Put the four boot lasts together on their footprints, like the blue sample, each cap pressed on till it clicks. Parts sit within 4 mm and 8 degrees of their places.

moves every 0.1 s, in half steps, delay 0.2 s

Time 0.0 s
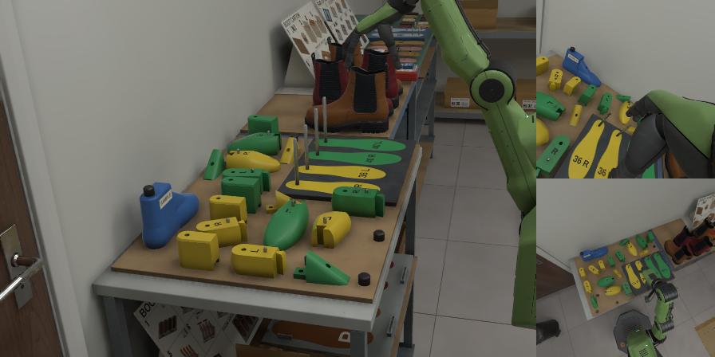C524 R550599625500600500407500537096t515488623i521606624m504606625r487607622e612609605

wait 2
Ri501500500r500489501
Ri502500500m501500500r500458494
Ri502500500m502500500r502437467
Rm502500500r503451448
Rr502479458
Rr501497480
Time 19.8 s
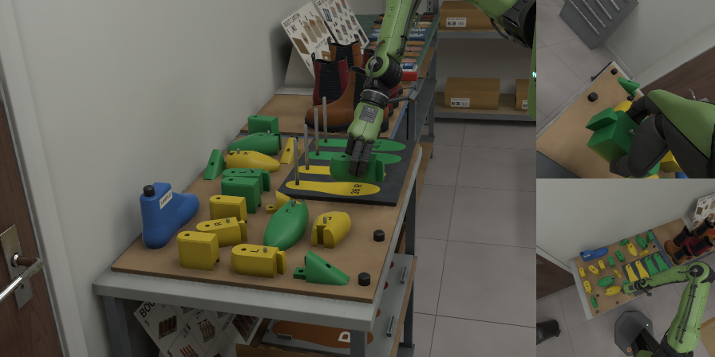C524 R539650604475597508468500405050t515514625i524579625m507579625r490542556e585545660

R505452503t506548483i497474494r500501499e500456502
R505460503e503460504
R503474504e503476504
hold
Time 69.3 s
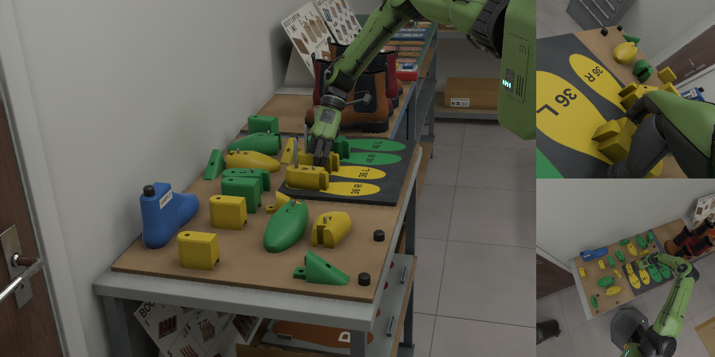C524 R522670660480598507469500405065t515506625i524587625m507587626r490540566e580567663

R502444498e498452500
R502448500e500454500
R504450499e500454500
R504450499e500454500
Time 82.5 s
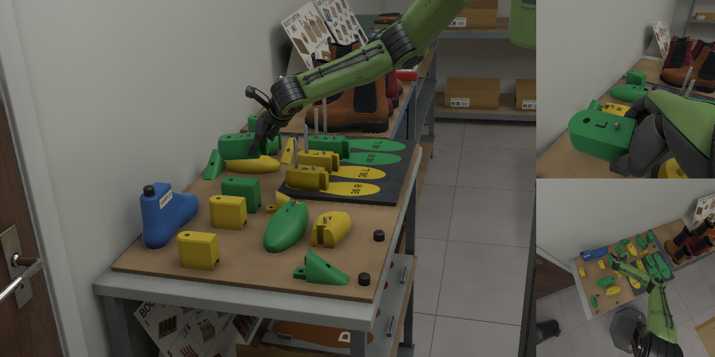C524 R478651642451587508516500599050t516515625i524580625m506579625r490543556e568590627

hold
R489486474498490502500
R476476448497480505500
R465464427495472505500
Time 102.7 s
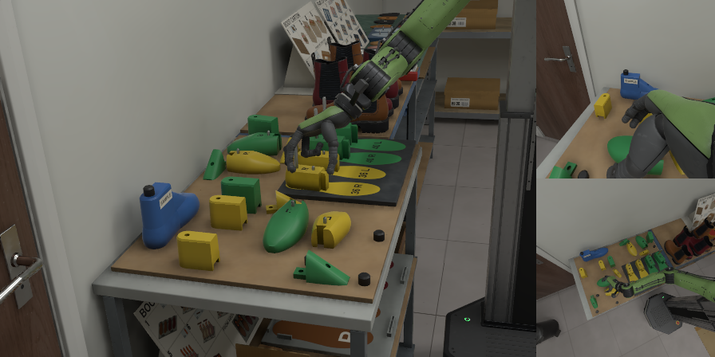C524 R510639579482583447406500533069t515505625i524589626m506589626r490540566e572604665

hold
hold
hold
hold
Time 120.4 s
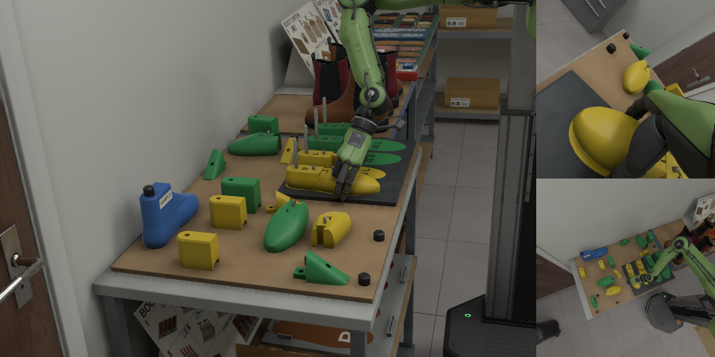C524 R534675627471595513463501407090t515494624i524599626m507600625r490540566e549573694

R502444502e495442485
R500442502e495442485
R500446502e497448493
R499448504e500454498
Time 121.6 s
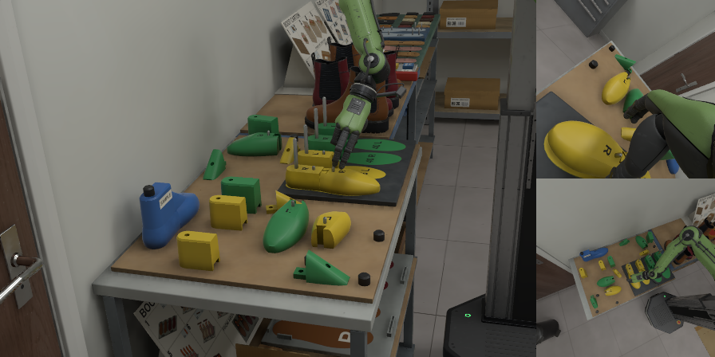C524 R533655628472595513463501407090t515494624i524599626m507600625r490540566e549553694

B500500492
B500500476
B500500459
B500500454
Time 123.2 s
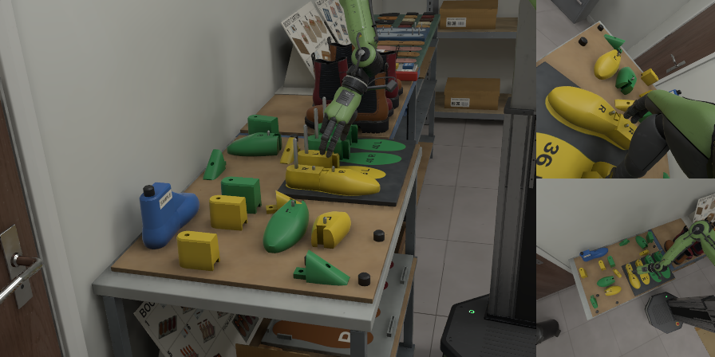C524 R528654646472595517453502412092t515493624i524601626m507600625r490540566e552552709

R420478475510474508500
R404476486506478509500
R399474503502484510500
R400474521498488509500
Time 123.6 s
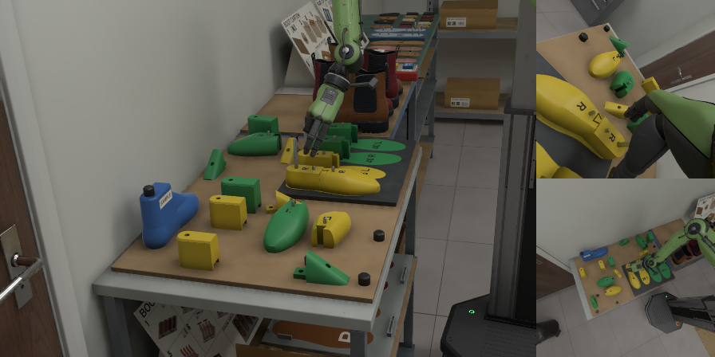C524 R512649641464591518468506405096t515491624i524602625m507603625r490540566e548544698

R403476535497490507500
R407478547497492505500
R416480559495496505500
R424482572494496503500
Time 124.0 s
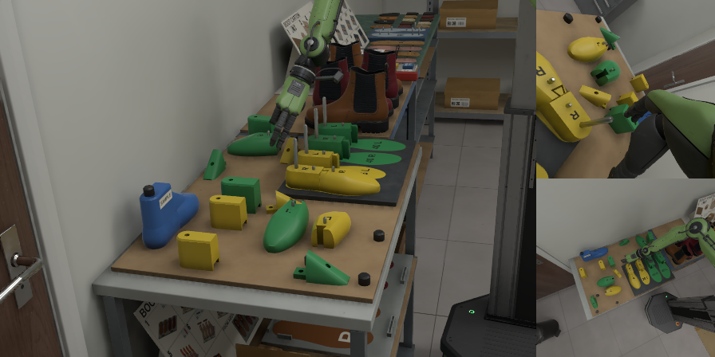C524 R491644648459590513476503403096t515491624i524602625m507603625r490540566e549546701

R435486584494498501500
R447488592495498497500
R458490596495500495500
R469490600497500493500
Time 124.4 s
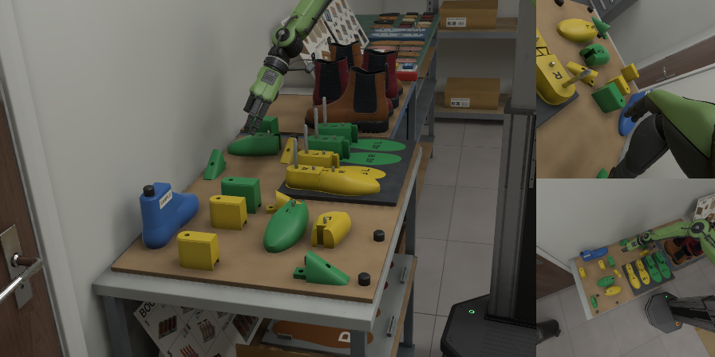C524 R477641665458590509478499403096t515491624i524602625m507603625r490540566e552551707

R481488603497502493500
R492484605498504490500
R502480606500504488500
R508474604499504486500
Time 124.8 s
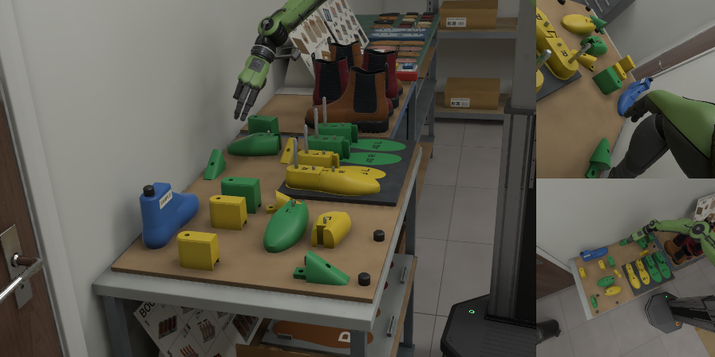C524 R472639686464593506476498403096t515491624i524602625m507603625r490540566e554556711

R515472597499506484500
R515474575500504488500
R512480549500502492500
R507490523501502496500
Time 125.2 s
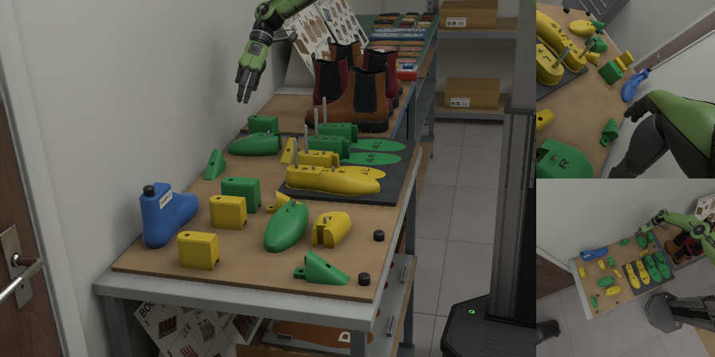C524 R475633706473596507473499404096t515491624i524602625m507603625r490540566e555557713

hold
hold
hold
hold
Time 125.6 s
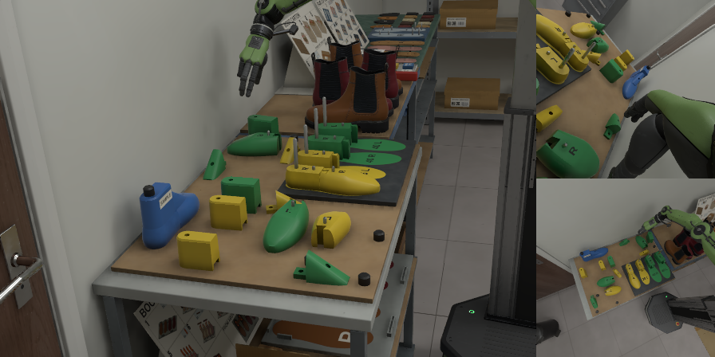C524 R476632709475597507473500404096t515491624i524602625m507603625r490540566e556557714

hold
hold
R502500498
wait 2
R500498500500500500500
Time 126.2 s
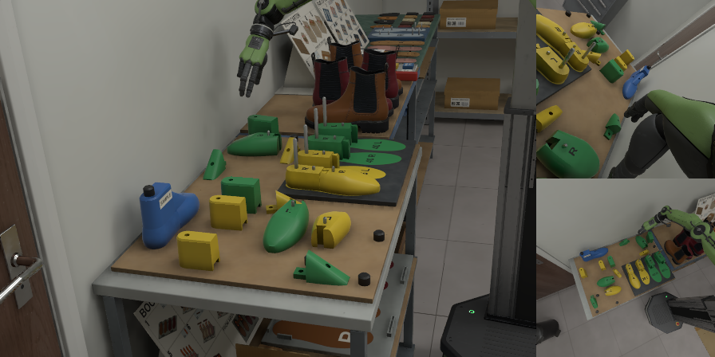C524 R476632709475597507473500404096t515491624i524602625m507603625r490540566e555557714

hold
hold
R502498502
hold
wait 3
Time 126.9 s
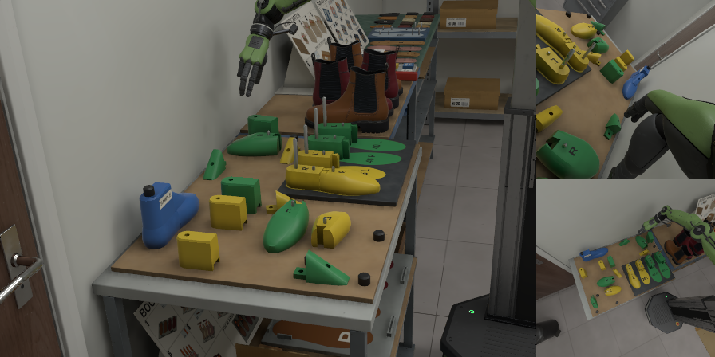C524 R476632709475597507473500404096t515491624i524602625m507603625r490540566e555557714

R500500500
R500506500e500508500
R502516500e500518500
R500528500e500530500
R500538500e500538500
R500548500e500544502
R500554500e502546502
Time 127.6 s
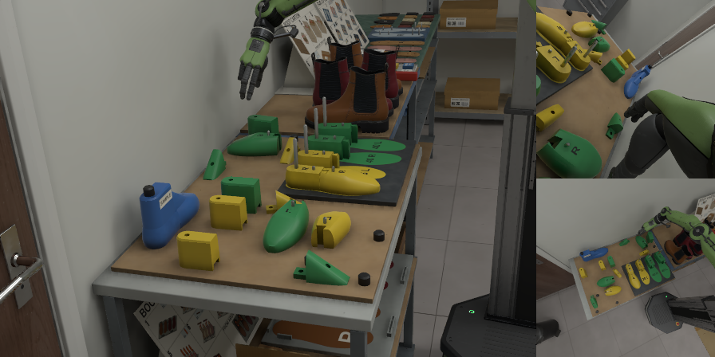C524 R476636709475597507473500404096t515491624i524602625m507603625r490540566e556563714

R500552500e500548502
R498546500e500546500
R498546500e500546500
R500546500e500546500
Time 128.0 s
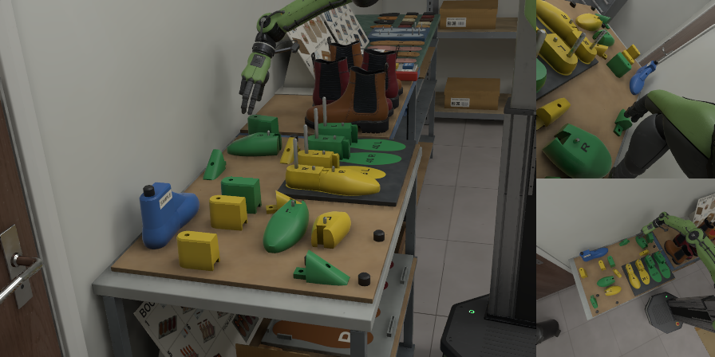C524 R476647709475596508472500404096t515491624i524602625m507603625r490540566e556573714

R500548500e500546500
R498546500e500546500
R498544500e500544500
R500546500e500546500
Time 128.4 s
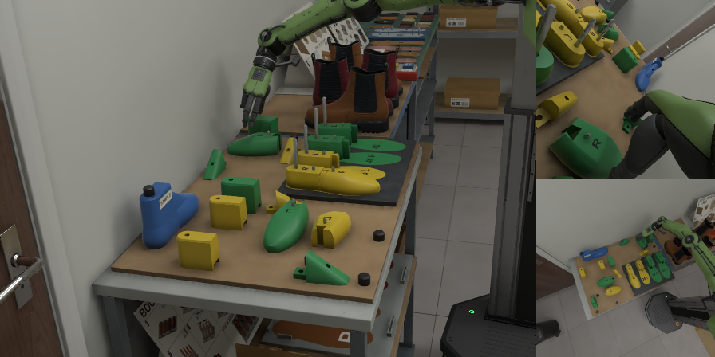C524 R476657709475596508472500404096t515491624i524602625m507603625r490540566e556583714

R500546500e500546500
R500548500e500546500
R498548500e500546500
R500546500e500546500
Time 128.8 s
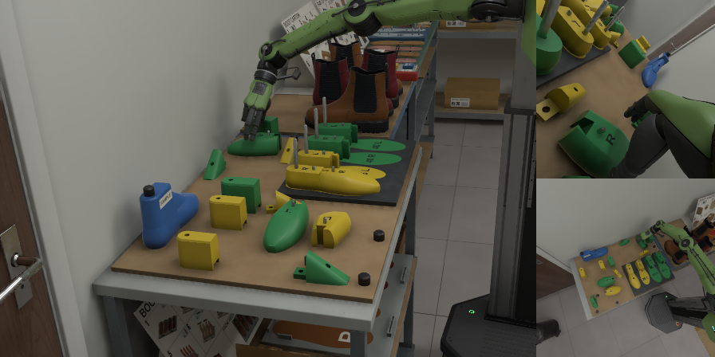C524 R476667709475596507472500404096t515491624i524602625m507603625r490540566e556593714

R500540500e500544498
R500530500e497540496
R500518500e498524498
Re500510500
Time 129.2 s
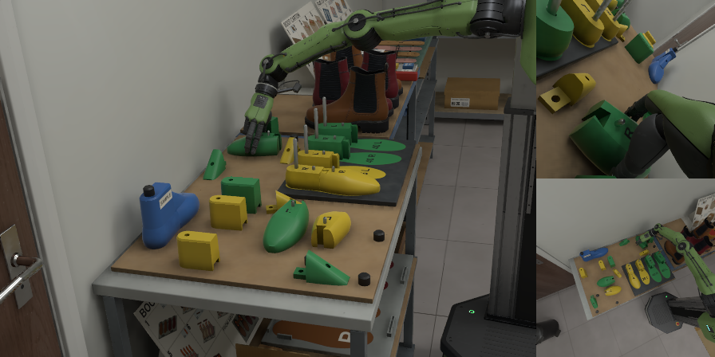C524 R476676709475597507473500404096t515491624i524602625m507603625r490540566e556602714

hold
R502500500
hold
hold
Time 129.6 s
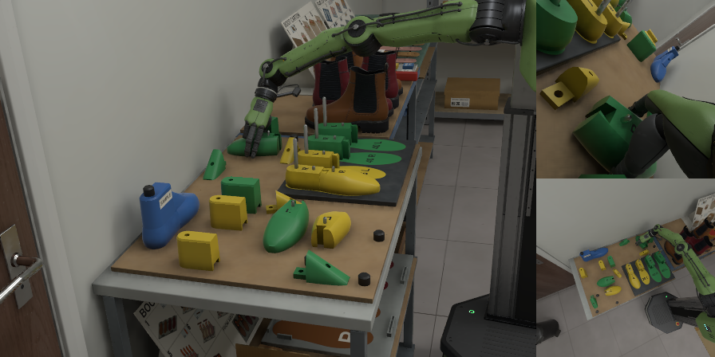C524 R476678709475597507473500404096t515491624i524602625m507603625r490540566e556603714

Rt500507501i500496500m500495500
Rt500513501i500490500m500488500
Rt500512500i500490500m500488500
Rt500504500i500490500m500499500
Rt500502500i500501500m500499500
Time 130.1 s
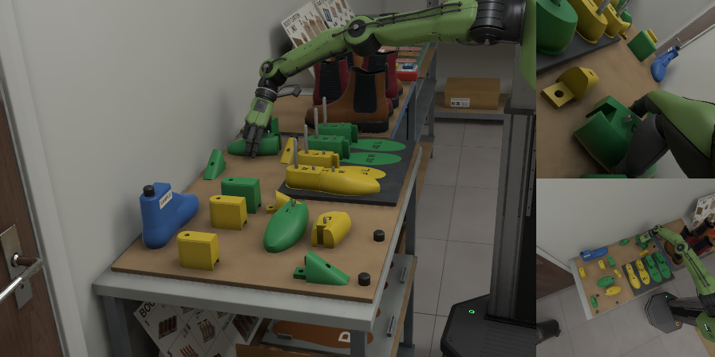C524 R476678709475597507473500404082t515498625i524594626m507596625r490540566e556603714

Rt500523501i499493501m500489500r500500498
Rt502542497i499484500m499480498r500500497
Rt503552492i498477499m499474496r500500497
Rt502549492r500500497
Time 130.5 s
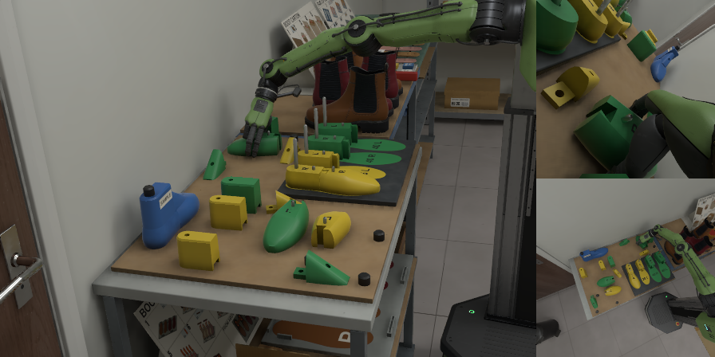C524 R476678709475597507473500404078t516501625i524591626m506596625r490540564e556603714

Rt502550491i498476499m500472496r500500497
Rr500500497
Rr500500497
hold
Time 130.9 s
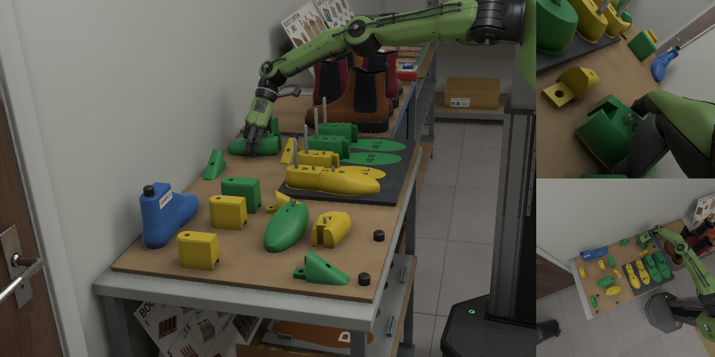C524 R476678709475597507473500404076t516502625i523591626m506596625r490540561e556603714

R500496500r500501497
R500486500e500488498
R500468500e500472500
R502454500t501549491r500501499e500458500
R504450499e500454498
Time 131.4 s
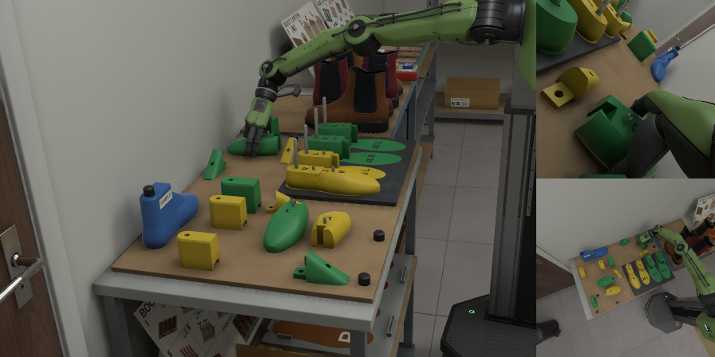C524 R476676709475597507473500404076t516502625i523591626m506596625r490541557e555600714

R504460499e500464500
R502478500
hold
hold
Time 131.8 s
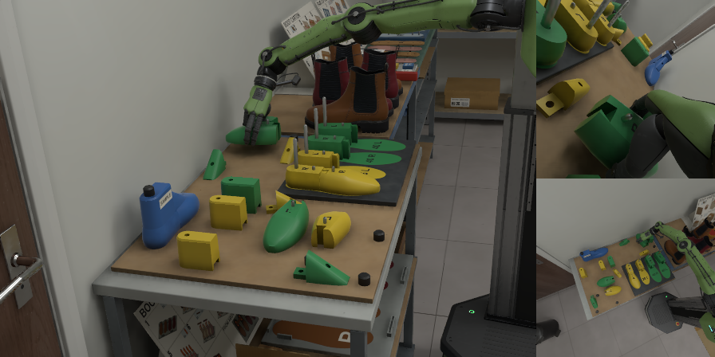C524 R476668709475597507473500404076t515502625i523591626m506596625r490542556e556593714

hold
hold
hold
R502492498
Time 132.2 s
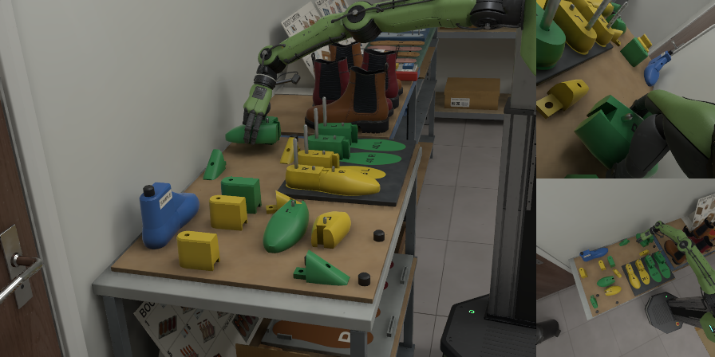C524 R476668709475597507473500404076t515502625i523591626m506596625r490542556e556593714

R502482498
R502470500
R502460500e498468498
R502450500e498458498
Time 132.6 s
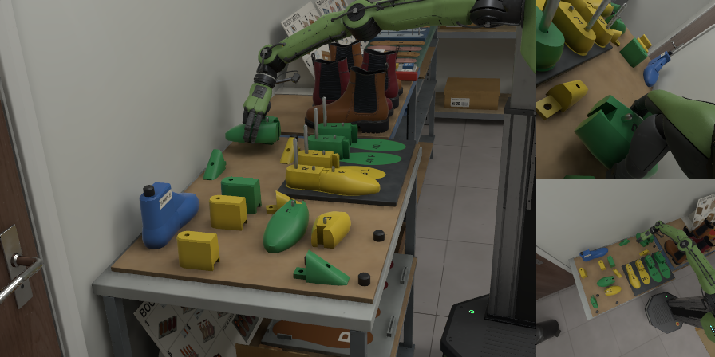C524 R476665709475597507473500404076t515502625i523591626m506596625r490542556e556590714

R502442500e497452496
R502434500e497448496
R502440500e497450496
R504446499e498452498
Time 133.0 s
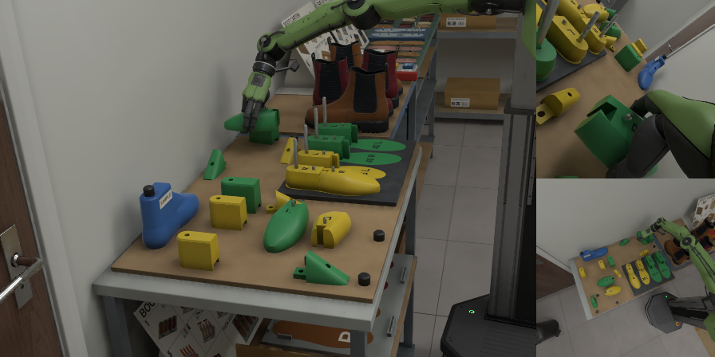C524 R476656709476597507473500404076t515502625i523591626m506596625r490542556e555580713

R504450499e500454500
R504450499e500454500
R504450497e500454500
R504448497e500452498
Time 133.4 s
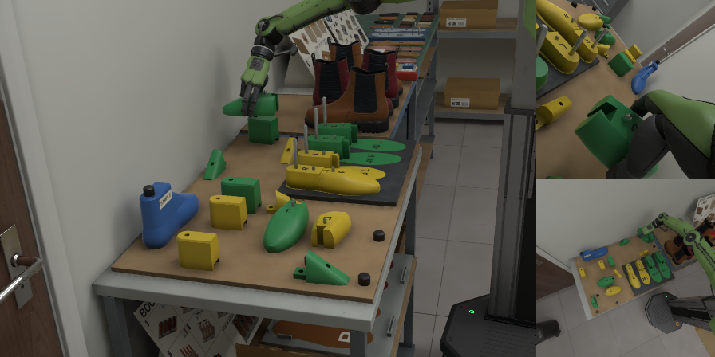C524 R476645709476597507473500404076t515502625i523591626m506596625r490542556e555570713

R504448499e500454498
R504446499e500452498
R504448499e500454498
R504448499e500454498
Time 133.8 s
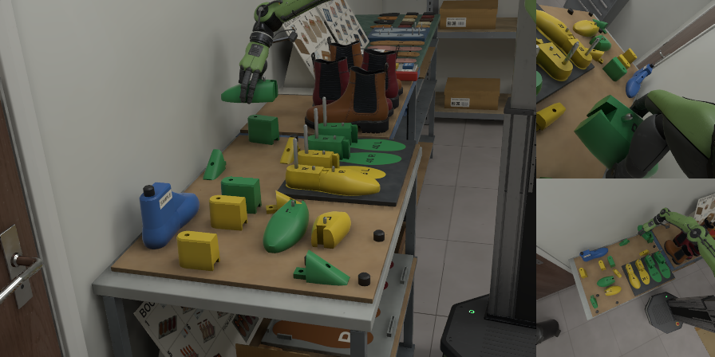C524 R476635709476597507473500404076t515502625i523591626m506596625r490542556e555560713

R504450499e500454500
R504450499e500454498
R504450497e500454500
R504456497e500454500
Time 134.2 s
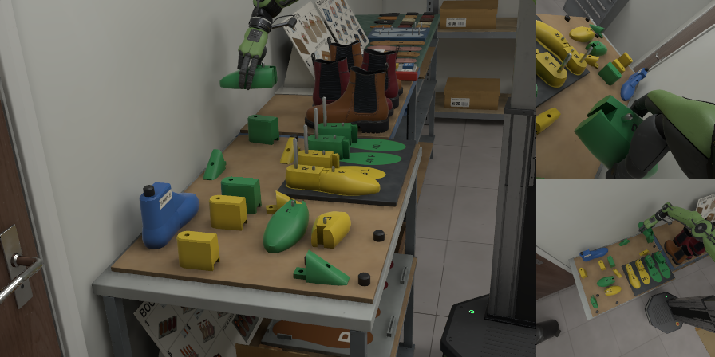C524 R476625709476597507473500404076t515502625i523591626m506596625r490542556e555550713

R504466499e500460502
R504478499
R502488500e500492500
Re500502498
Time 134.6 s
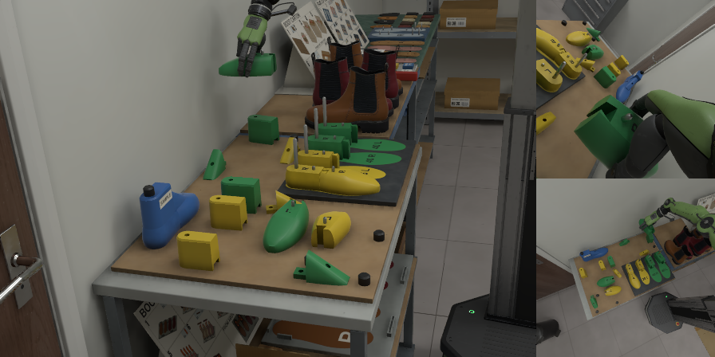C524 R476617709475597507473500404076t515502625i523591626m506596625r490542556e556542714

hold
hold
hold
R498496470500496500500
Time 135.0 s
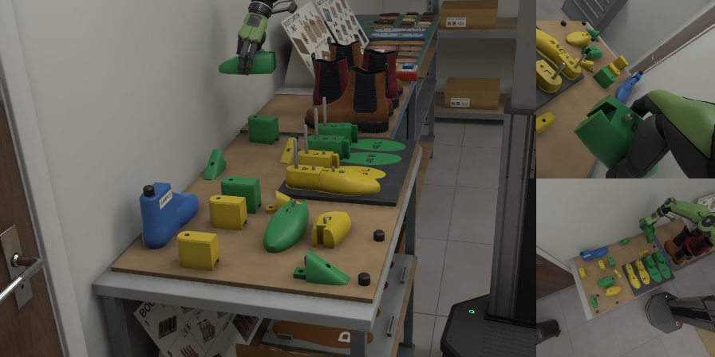C524 R476617709475597507473500404076t515502625i523591626m506596625r490542556e556542714

R496496440498492500500
R493494412496488503500
R495492401496486503500
R498490396496486503500
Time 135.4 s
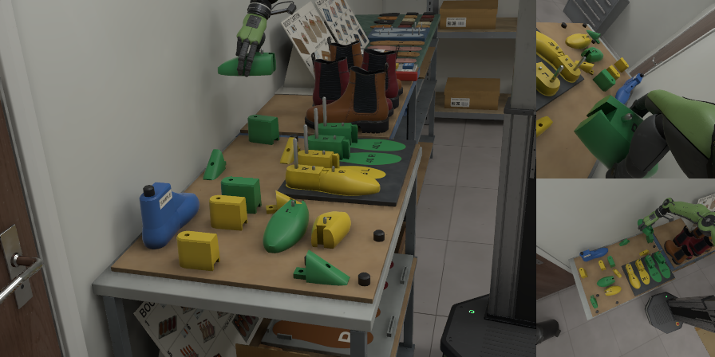C524 R475617701475597505476499403076t515502625i523591626m506596625r490542556e554540712

R504488397496486503500
R510488396494486503500
R515488397494486503500
R521490398496486503500
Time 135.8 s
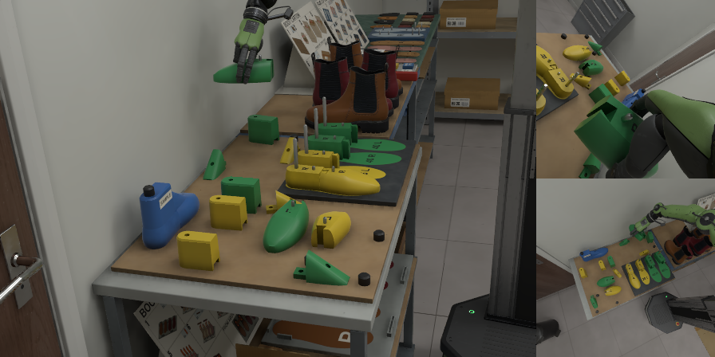C524 R475616679473596500487497401076t515502625i523591626m506596625r490542556e551535706

R525492399496488503500
R534494402496490501500
R540496404496490501500
R547500407496492501500
